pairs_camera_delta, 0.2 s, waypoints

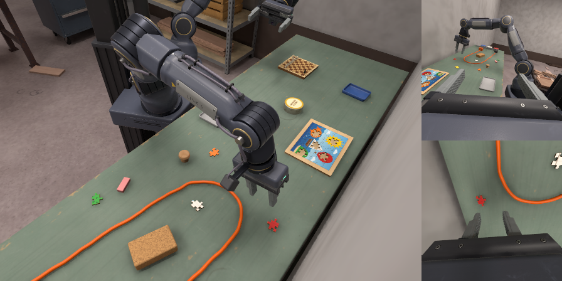R 123 129 633, 20 70 69, -75 -35 57, 45. L 196 -420 951, -53 66 -53, -84 -46 28, 110. Base. Camera 638, 1 -68 -73

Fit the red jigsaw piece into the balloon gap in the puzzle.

R: position x=+21 y=+39 z=+11 rotation rx=+0.2 ry=-11.3 rz=-1.1 | L: position x=+0 y=+0 z=+0 rotation rx=-0.1 ry=+0.1 rz=+0.0
